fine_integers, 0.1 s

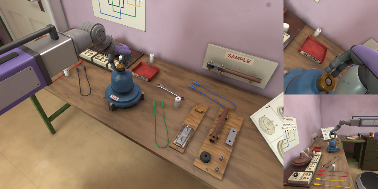R 729 -14 202, 1 1 -100, 99 -16 1, 39, tips 15 21 122, 24 74 123, 6 74 123, -9 31 78, -18 32 69. Camera 220 -477 696, 59 41 -70, 56 -83 -1
72931,-1395,20249,23915,20341,208,3857,1485,2051,12162,2418,7386,12262,619,7431,12306,-851,3100,7755,-1794,3226,6871

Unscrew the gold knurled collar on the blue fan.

73025,-1339,20267,28221,13541,347,3870,1470,2000,12182,2421,7378,12264,618,7436,12302,-852,3104,7760,-1794,3199,7106
